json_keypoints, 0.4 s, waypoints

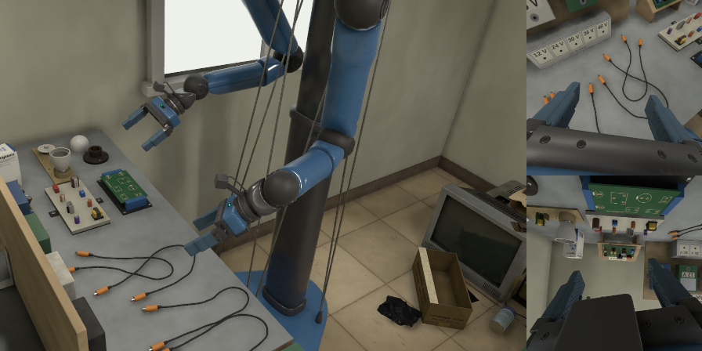R 362 -255 172, 84 -9 -53, -3 98 -22, 94. L 482 198 169, 58 -50 -64, -72 -68 -13, 94. Base. Camera 1019 888 901, -61 -58 -54, -74 67 11
{"right": {"points": [261.0, -244.1, 235.2, 364.2, -310.7, 184.3, 360.7, -199.4, 159.6]}, "left": {"points": [412.2, 257.8, 245.9, 441.4, 159.4, 161.5, 523.5, 237.1, 176.3]}, "base": [0.0, 0.0, 0.000]}

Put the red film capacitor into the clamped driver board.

{"right": {"points": [259.3, -244.6, 235.5, 362.6, -311.1, 184.8, 359.2, -199.9, 160.1]}, "left": {"points": [410.5, 257.2, 246.7, 439.8, 158.9, 162.3, 521.9, 236.6, 177.3]}, "base": [1.8, -0.4, 0.002]}
